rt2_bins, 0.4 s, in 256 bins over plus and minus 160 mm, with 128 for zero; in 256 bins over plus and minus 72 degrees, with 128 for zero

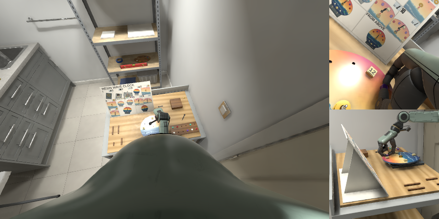R 574 42 55, 0 0 -100, 96 26 0, 2, tips 22 41 128, 24 70 130, 8 54 76, -13 52 68. Base. Camera 99 -3 968, 53 -2 -85, -4 -100 0

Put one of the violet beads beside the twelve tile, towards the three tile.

0 128 128 129 128 128 128 244 128 124 129 128 131 129 128 128 128 128 128 128 128 128 128
